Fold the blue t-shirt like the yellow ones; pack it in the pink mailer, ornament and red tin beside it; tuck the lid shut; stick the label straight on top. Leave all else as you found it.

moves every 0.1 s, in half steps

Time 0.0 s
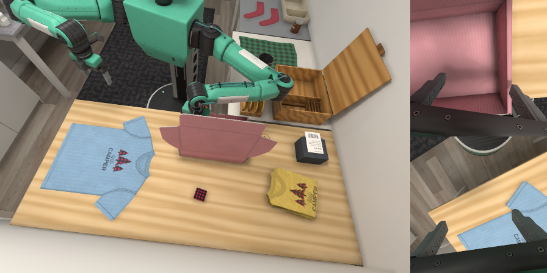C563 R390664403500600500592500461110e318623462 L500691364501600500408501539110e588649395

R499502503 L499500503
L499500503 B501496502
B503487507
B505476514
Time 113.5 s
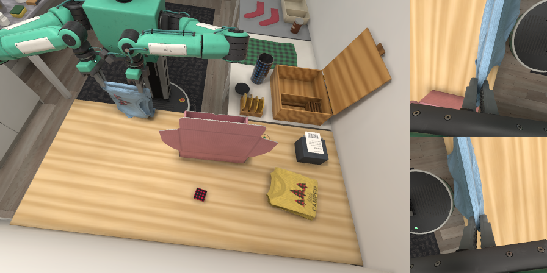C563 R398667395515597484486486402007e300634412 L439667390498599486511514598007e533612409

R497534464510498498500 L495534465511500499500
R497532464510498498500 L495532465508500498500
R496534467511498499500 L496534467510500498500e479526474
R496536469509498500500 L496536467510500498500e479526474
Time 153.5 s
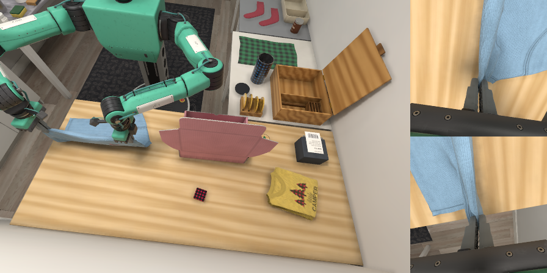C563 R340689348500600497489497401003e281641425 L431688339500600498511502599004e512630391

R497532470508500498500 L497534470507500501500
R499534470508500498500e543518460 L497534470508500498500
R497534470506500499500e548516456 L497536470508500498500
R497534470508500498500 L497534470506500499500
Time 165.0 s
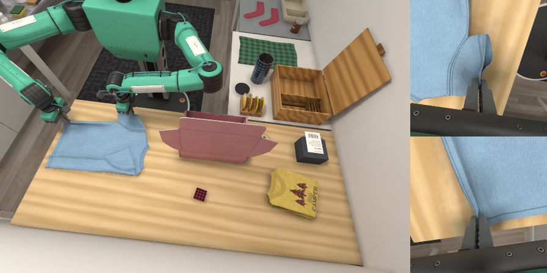C563 R342709372501600503489503401003e272649436 L421701382500600500511500599004e513634391

R501488493506500499500 L498466477504500500500e488492497
R498488492506500499500 L497470475504500500500
R499488489506500499500 L497472470504500498500
R500488491506500499500 L496472469504500498500
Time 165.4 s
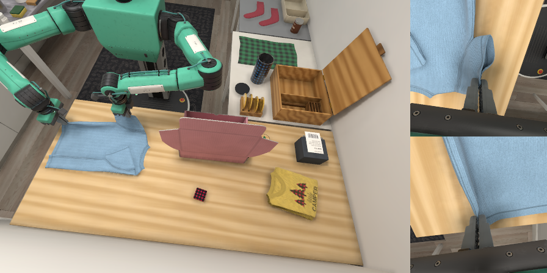C563 R342707370501600508489508401003e274648434 L420694375501600504511496599004e512630391

R499490489506500499500 L496476469504500500500
R499490489506500499500 L497480466
R500490487504500500500 L497482464503500501500
R500492487504500500500 L496484462504500500500
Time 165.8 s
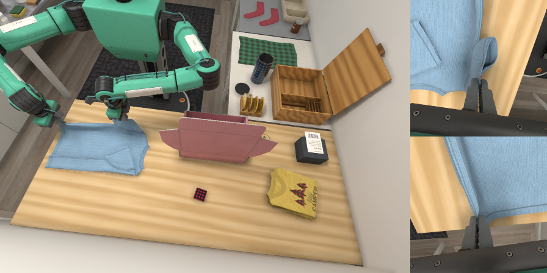C563 R341704366502599512489512401003e276647431 L419689367500600507511493599004e509629390

R500494487506500499500 L498486461
R499494487506500499500 L498488461502500499500e468506488
R499496487504500500500 L496490462504500498500e464504488
R500496487504500500500 L496492462
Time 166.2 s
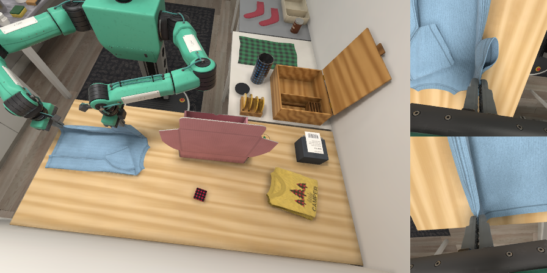C563 R341703363502599516489516402003e278647428 L418686358501600510511490599004e505629389

R500498487507500501500 L497496460503498501500
R500500487506500499500 L497500460504500500500
R500502487506500499500 L497504460504500500500
R499502487504500500500 L495506460502500499500
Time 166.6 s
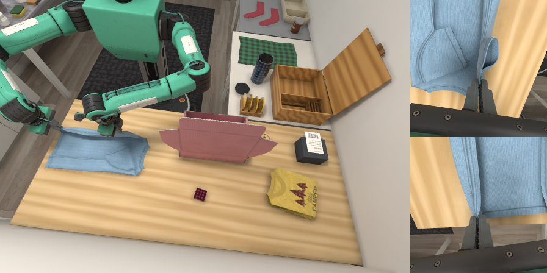C563 R340703360503598521489522403003e281647425 L417686349501599513511487599004e500630387

R499502487504500500500 L497506460502500499500
R500502487506500499500 L498508461504500498500e450516488
R500504485506500499500 L498512461504500500500
R500506487506500499500 L497512460503500501500
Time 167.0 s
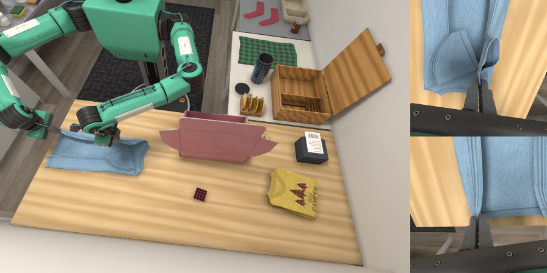C563 R340704356503597526489526404003e284648422 L416688340502599516511484598004e494631386

R501506488506500499500 L497516464503500501500
R500506487504500500500 L497518466504500498500
R499508487504500500500 L497522466504500498500
R499510489506500499500 L496526469
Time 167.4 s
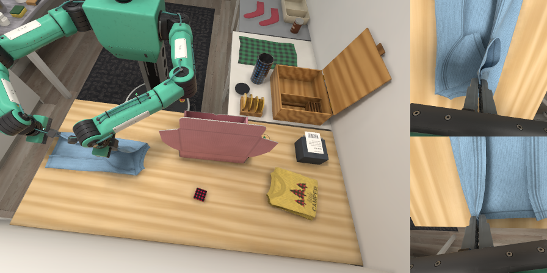C563 R340705353504595530489530405003e288649419 L415692331502598519511480597004e487635384

R500512491506500499500 L500530471503500501500
R501512493506500499500 L499532474504500500500
R501512493507500501500 L499534478504500498500
R499514494507500501500 L500536485504500498500
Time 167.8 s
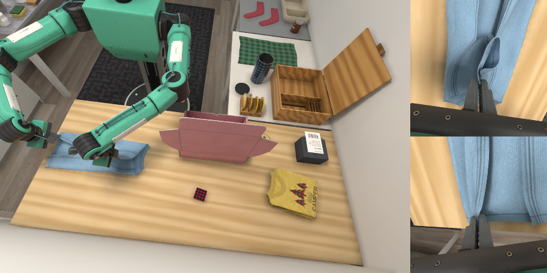C563 R339708350504594535489535407003e291650416 L414699325503597523511477597004e479640383

R501516497508500498500 L501540488504500500500
R501516497508500498500 L502540490504500500500
R501514497506498499500 L501538493504500498500e427536503
R503512501504498500500 L501532497504500498500
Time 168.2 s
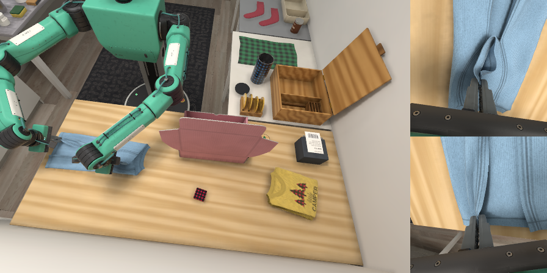C563 R339711349505591540490541409003e294652414 L414707322503596526511473596004e473645383

R502510504503500501500 L501522502
R501506502503500501500 L504518505
R501504502
L503504505
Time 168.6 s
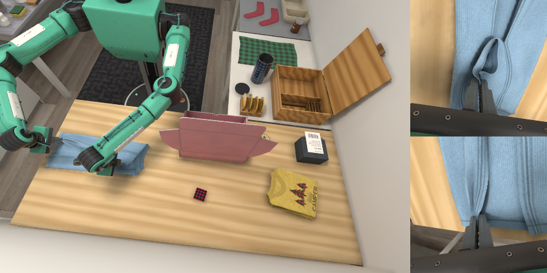C563 R339712349505591542490542410003e296653413 L414710322503596527511473596004e471647383

R502500504
hold
hold
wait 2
L505500506
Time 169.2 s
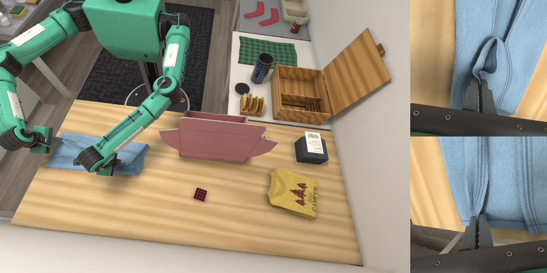C563 R339712349505591542490542410003e296653413 L414710322503596527511473596004e471647383

hold
hold
L503502505
hold
hold
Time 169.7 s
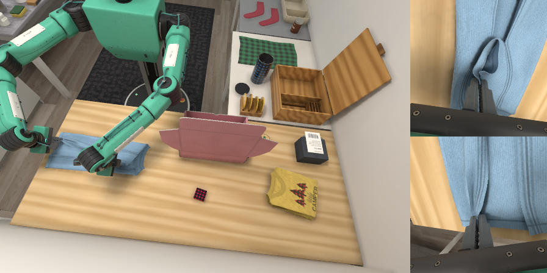C563 R339712349505591542490542410003e296653413 L414710321503596527511473596004e471647383

hold
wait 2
R502500499497500499508 L503500503498500501507
R499498494496500500519 L504498498496500502520
R499498489490500502500 L502498495494500501500
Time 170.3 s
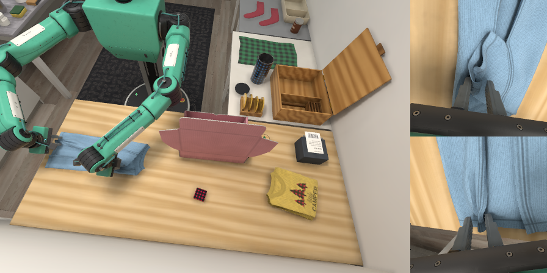C563 R339712348505592540490540409022e296653413 L414710320503597525511474596024e471647383

R500498487484500503505 L502500490491500500505
R500498485481500502500 L500500485489500501500
R498496481481500502500 L501498482487500501500
R500496480481500502500 L501496482486500502500
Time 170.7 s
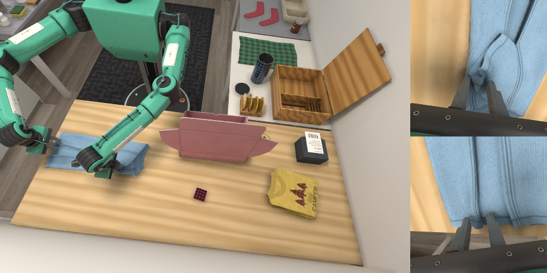C563 R338711343503596527490527404027e294651414 L413710316502598517511482598029e470647383

R502494479481500502504e518494487 L501494482486500502500
R501488484481500502500e515494489 L501490484486500502500e462506504
R499482489483502501500 L501486488486500502503
R500488496489502501500 L501486497
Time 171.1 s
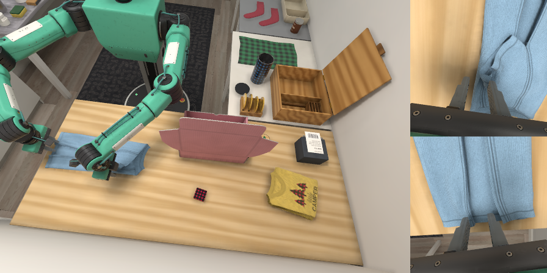C563 R338709340502599514489514402031e291648416 L413707312501600507511493599032e472643383

R502496499496500500500
hold
R502500504
hold
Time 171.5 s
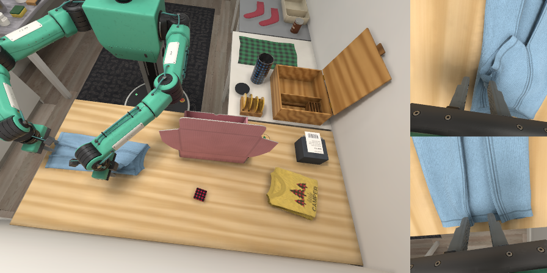C563 R338709339502599513489514402031e291648416 L413707312501600507511493599032e473643383

hold
hold
hold
R501488502496504502500 L503488505497498499500
R501474502492508502503 L499474507496496500500
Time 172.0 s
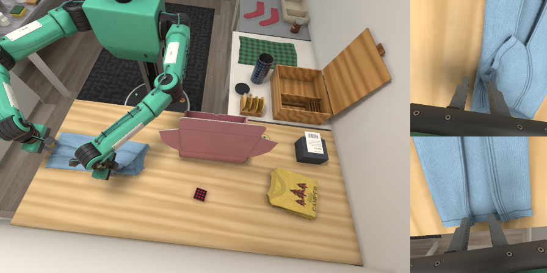C563 R338708339501599513488513402031e290648417 L413706312501600507511493599032e473643383

R500464504490512502500 L494462511494494501500
R501464506490518502500 L491458515494492501503
R501472506491526500500 L484464523496486500500
R501482506495532498500 L479476532497480499504
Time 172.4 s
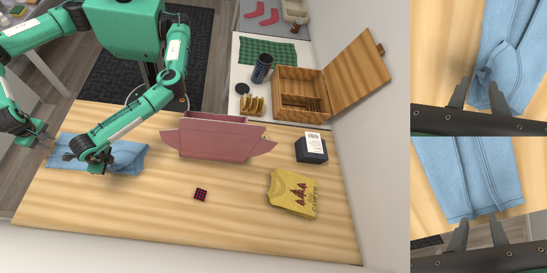C563 R338700340502600505474505404034e287644420 L410698314500600503504497600035e476638383

R500490509497532499500 L476482538498476501500
R501492511497532499503 L475484542498474501500
R501492511496534500500 L473486546498474501500e476498500
R501494511497534499504 L470488549500472500500
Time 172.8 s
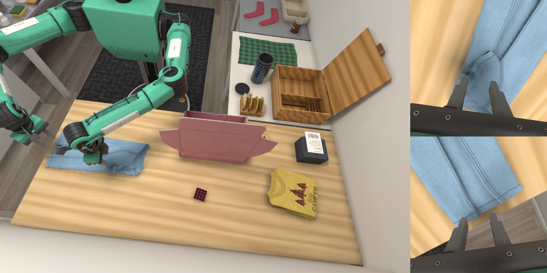C563 R338698341503600502451503413037e285644422 L404694322500600501485499599037e478634384

R501496511498534501500 L468490550500470500500
R502496510498534501500 L467494553500470500503
R502496510500534500500 L465496554498470501500
R501498511500534500500 L464496556498468501500
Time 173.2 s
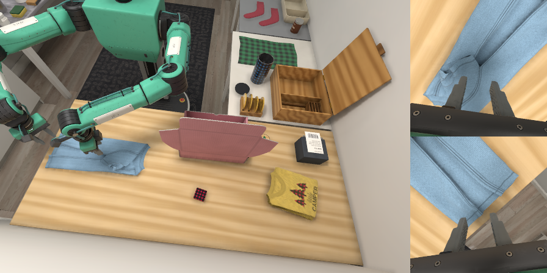C563 R337697343504600500430502428039e283643424 L397693333500600500463500593040e477631384

R501500511500534500500 L461498558500468500500e465502501
R501500511500532500503 L457500560500468500500
R502500510501532497500 L457502560497466499500
R502500510501532497500e514500487 L460502560497466499503
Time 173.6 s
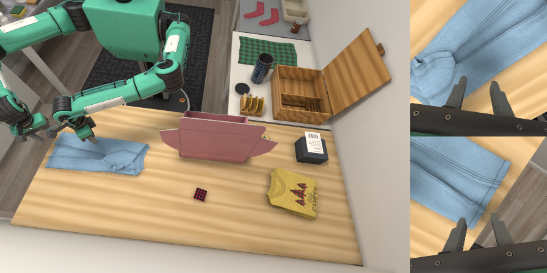C563 R337697345504600499415503448042e281643425 L387692345500600499441501581040e473628385

R502502510502530499500e514502487 L458504561499466498500
R502500508500530500500 L455504560499466498500
R502502508501530497500 L453504559497466499500
R502504508501528497503 L453504559497466499500e447506505
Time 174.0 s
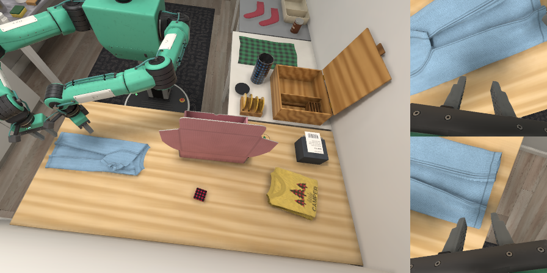C563 R337698346505600499405505469042e280643426 L377693358502600497423503563043e466626386

R502504508502528499500 L450504558497466499500e442504507
R502502510502528499500 L447506557497466499500e436506510
R502504510501526497500 L443510557497468499500
R503504507501524497500 L437510555497468499500
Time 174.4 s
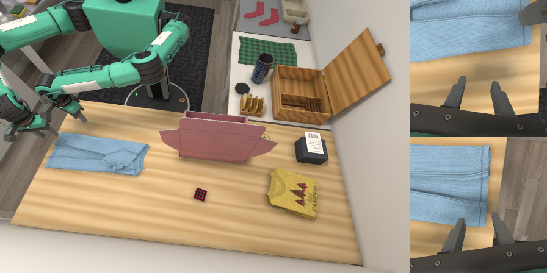C563 R337698348507600499401506489045e279643427 L365695370504600496409506542043e454623389

R503510507501524497500 L431516552497468499500
R503514507501522497500 L430524548497468497500
R502516508501518497500 L436528538495472498500e419528524
R502514508502514499500 L444526532496478500500
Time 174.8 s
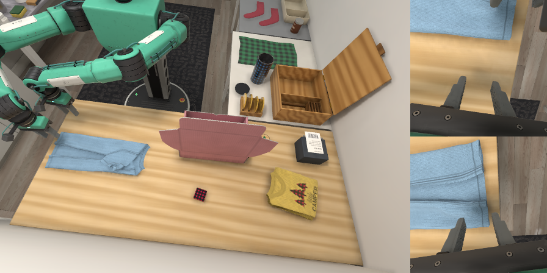C563 R337701348509600498401509506045e278645428 L350699379507600495402508519043e437625394

R503510505502510499500 L460518523498486501500
R505508502500506500500 L473514517498490501500
L487508510
hold
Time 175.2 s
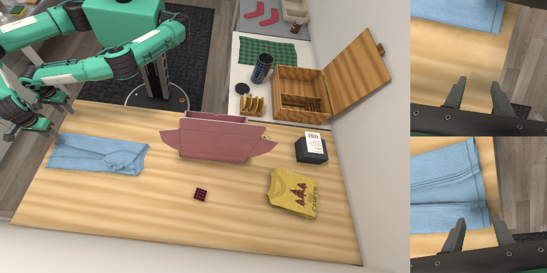C563 R337703349509600499401509511045e278645428 L343702383508599494401509511043e430628397

R502500504500500500500 L503500501500500500500
hold
hold
B501500500
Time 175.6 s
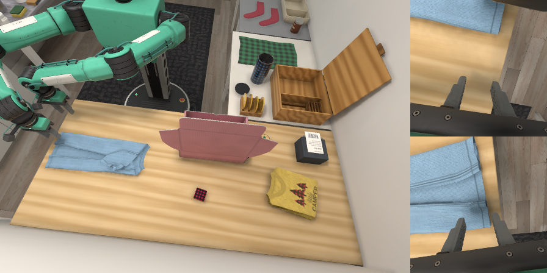C563 R337703349509600499401509511045e278645428 L343703383508599494401509511043e430628397

B507500500
B518499499
B531499498
B540499498
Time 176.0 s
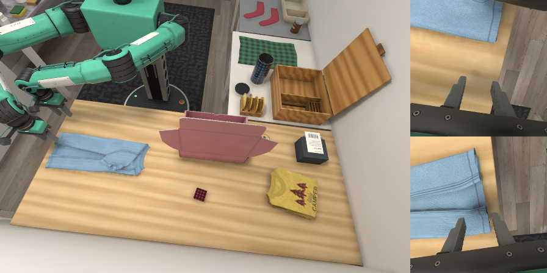C563 R336702343509600498401509511045e277646421 L342702376508599494401509511043e428628389

B543498497
B541498497
R502494508 B534499498
B524500499
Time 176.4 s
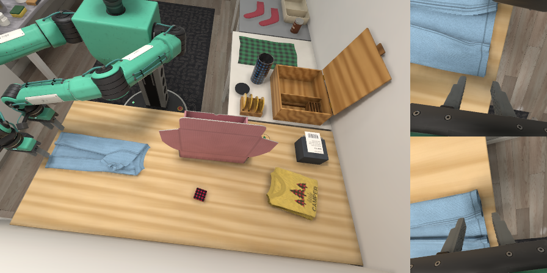C563 R332703325509600499401509512045e274645406 L338703359508599494401509512043e425628372

B512500500
hold
hold
hold
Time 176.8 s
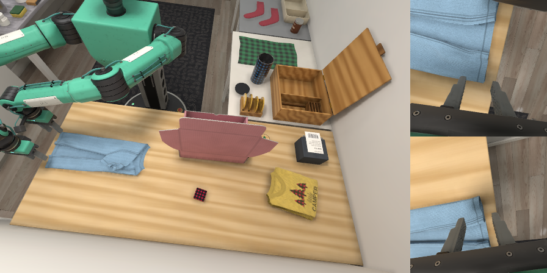C563 R332703322509600499401509512045e274646401 L338702356508599494401509512043e424629369

hold
L502498504
hold
hold
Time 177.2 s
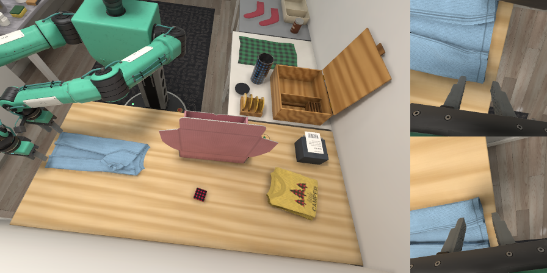C563 R332703322509600499401509512045e274646401 L338702356508599494401509512043e424629369

hold
R501504502 L501504502
R501510502 L501510502
R501518502 L502518504
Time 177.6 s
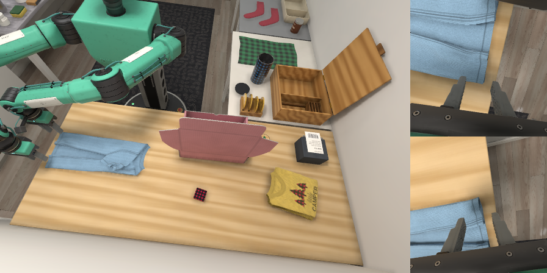C563 R332704322509600499401509512045e274646401 L338704356508599494401509512043e424630369

R501524502 L502524504
R502530499 L499530503
R502532499 L499532503
R502528499 L501530502500498500500
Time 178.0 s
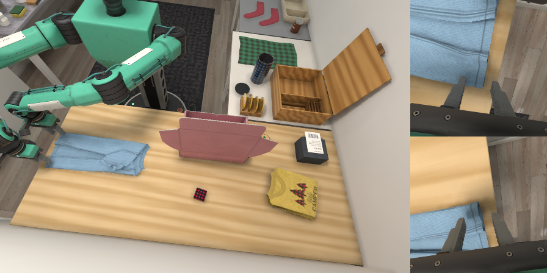C563 R332710322509600499401509512045e275649401 L338710356508599494401509512043e423633369

R501524502500498500500 L501526502
R501520502 L501518502
R501514502 L501512502
R503506501 L501506502
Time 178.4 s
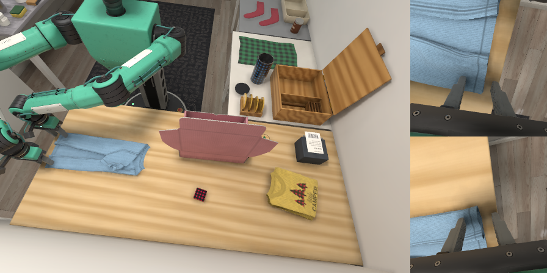C563 R332715322509600499401509511045e275651401 L338714356508599494401509511043e423636368

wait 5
R501498502
hold
hold
hold
R501500502
R501504502 L501504502
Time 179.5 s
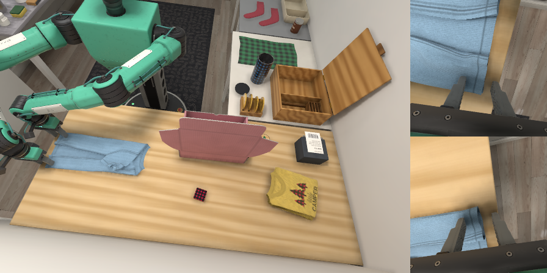C563 R332715321509600499401509511045e275651400 L338714356508599494401509511043e423636368

R501506502 L501506502
R501508502 L501506502
R502508504 L503506503
R502508504 L503506503
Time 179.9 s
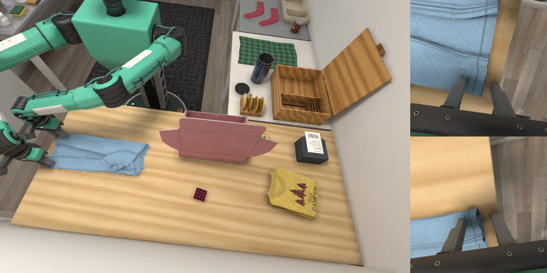C563 R332717321509600499401509511045e275652400 L338716356508599494401509511043e423637368

R501506502 L503506501
R501508502 L501506502
R503508501500500500492 L503508501500500500494
R505508502 L507506501
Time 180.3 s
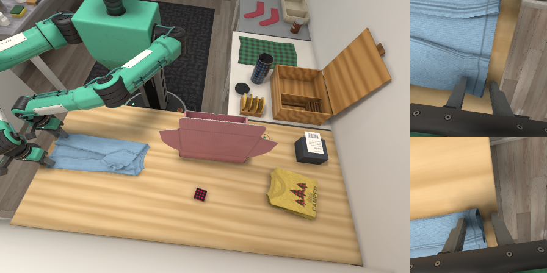C563 R332717321508600499401508511038e276652400 L338716356508600494401509511038e423637368

R510508502501500497487 L509506500500500500492
R512506501 L511506499
R510504502500500500493 L509506500500500500490
R512506501 L511504499500500500490
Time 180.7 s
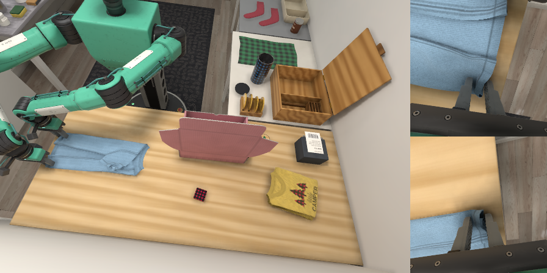C563 R334717321508600499401509511023e276652399 L340716356508599494401509511021e425637367

R509506500500500500490 L509506500498500501493
R510504502500500500490 L510506502
R507506501500500500495 L509504500500500500494
R510506502 L511504499
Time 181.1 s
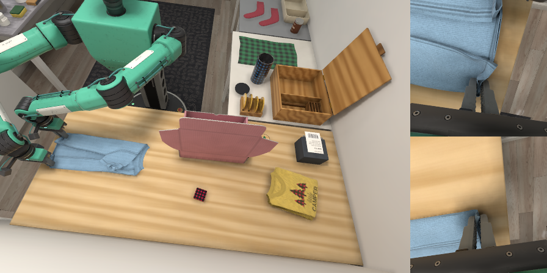C563 R336717321509600499401509511007e277652398 L342716355508599494401509511009e426636367

R507506501 L509506500
R507506501500500500495 L510506502
R507506501
hold
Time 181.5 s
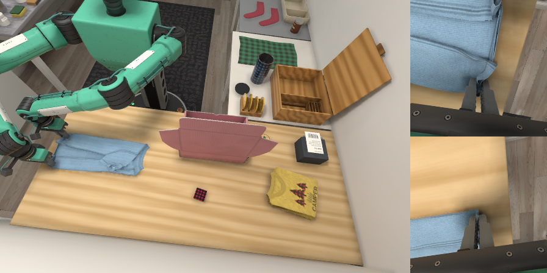C563 R337717321509600499401509511004e278652398 L343716356508600494401508511009e428636366

R502506504
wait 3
R500500504 L503500501
R499496503 L503496501
R499496503
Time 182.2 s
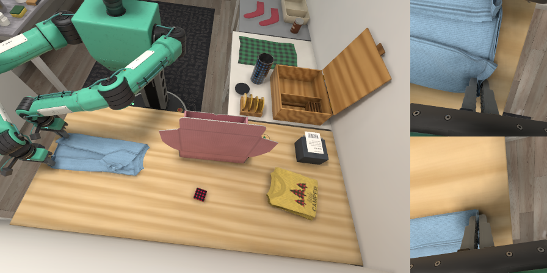C563 R337716321509600499401509511004e278652398 L343715355508599494401509511008e428636366

L501498502500500500495
hold
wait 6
L501502502
hold
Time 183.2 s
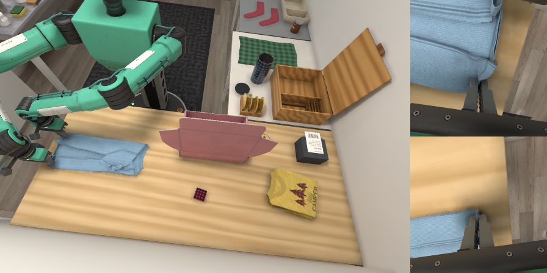C563 R337716321509600499401509511004e277652398 L343715355508599494401509511005e428636366

hold
L500502504
hold
hold
R501494502 L503496501
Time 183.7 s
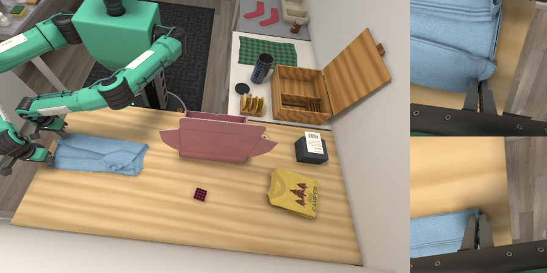C563 R337716321509600499401509511004e277652398 L343715355508599494401509511005e428636366

R501486502 L503488501
R501474502 L505476502
R503466503501500502500 L507468501
R510458502500500504500 L512460501499500503500
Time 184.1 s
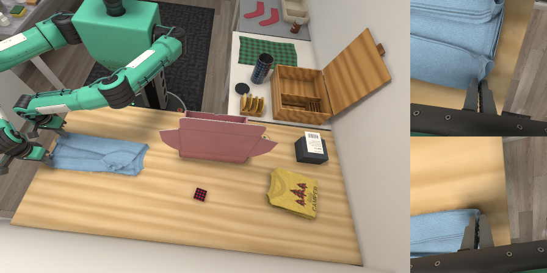C563 R337711321509600499401509511004e277650398 L344711355508600494401509511004e429634366

R516452501500500504500 L513452500500500504500
R518450501500500504500 L518450501501500506500e527476492
R521452502500500504500 L520452500
R525454502502500504500 L522454501502500504500
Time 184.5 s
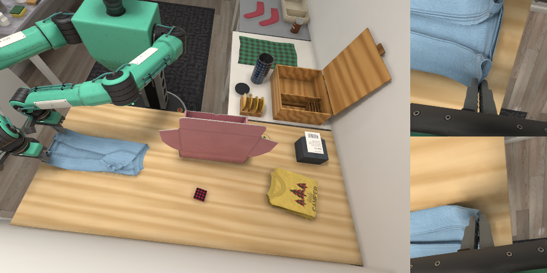C563 R341701321505600499401505511004e280645396 L347700355504600494401505511004e435627364

R529456500502500504500 L526454499502500504500
R530458499500500504500 L532456498500500504500
R532458498500500504500 L533460500
R535460499 L535462499501500502500
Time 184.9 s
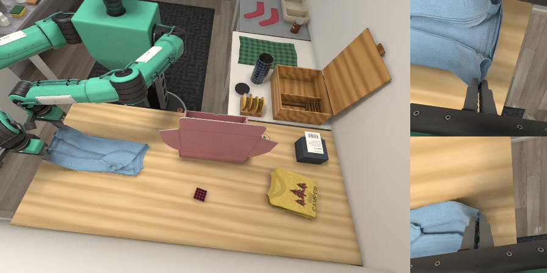C563 R347691320502600500401502511004e285640392 L353691354502600494401502511004e444622362

R539464499500500504500 L537466498502500504500e541484494
R541468499 L540468497
R543472498500500504500 L543470498500500504500
R543474498 L543474498
